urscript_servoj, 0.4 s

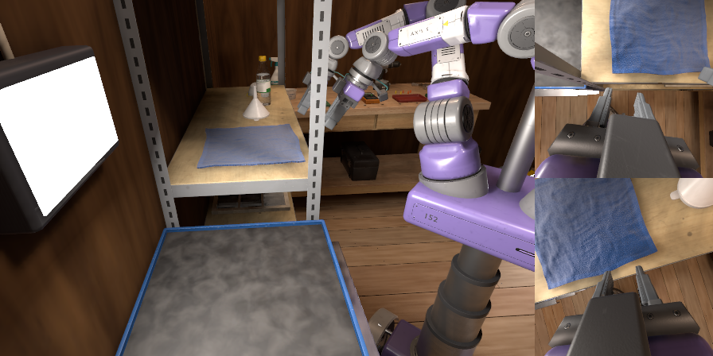R joints 3 -41 -67 113 -41 40 -10, 23 -624 1195, 30 -37 -88, -79 -61 -1, 42. L joints -78 59 13 71 -37 49 52, 136 -442 1219, 28 -43 -86, -81 -58 2, 42. Torso joints 366. Camera 896 23 1529, -63 -60 -49, -67 74 -3
servoj([0.0501, -0.7080, -1.1721, 1.9725, -0.7225, 0.7061, -0.1744]) # right
rq_move(141) # right
servoj([-1.3658, 1.0343, 0.2286, 1.2317, -0.6466, 0.8522, 0.8991]) # left
rq_move(141) # left
set_torso([0.366])

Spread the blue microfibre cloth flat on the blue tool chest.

servoj([-0.1931, -0.6148, -1.4722, 1.8213, -0.7491, 0.5754, -0.0517]) # right
servoj([-1.3885, 1.2526, 0.1556, 1.0225, -0.7183, 0.7361, 0.9151]) # left
